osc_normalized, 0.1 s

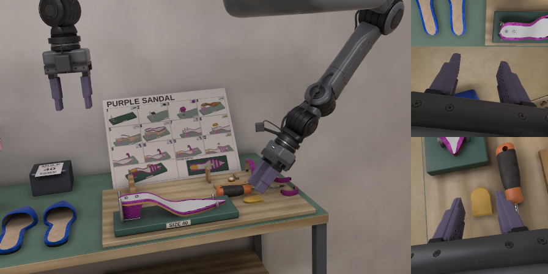R 283 -209 58, 36 53 -77, 83 -56 0, 48. L 509 175 334, 1 -1 -100, -71 -71 0, 56. Base. Camera -415 716 504, 67 -70 -25, -74 -67 -7

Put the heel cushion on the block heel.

[0.017, 0.035, -0.048, 0.002, -0.003, -0.009, -0.02, 0.000, 0.000, 0.000, 0.000, 0.000, 0.000, -0.19, 0.000, 0.000, 0.000]
